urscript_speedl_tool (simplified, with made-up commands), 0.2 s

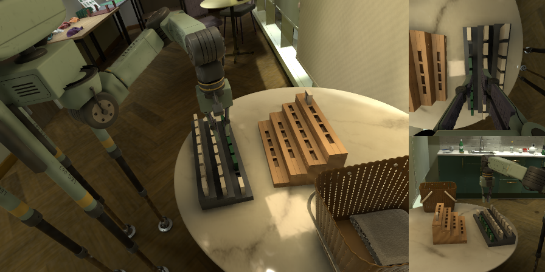R -33 417 489, 1 100 1, -100 1 -9, 17. Base. Camera 1346, -13 65 75, 98 19 0

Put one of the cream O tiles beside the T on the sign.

speedl(in_tool([0.037, 0.094, 0.170, 0.01, 0.03, -0.04]), a=5)
rq_move(218)
set_base([0.000, 0.000, 0.00])
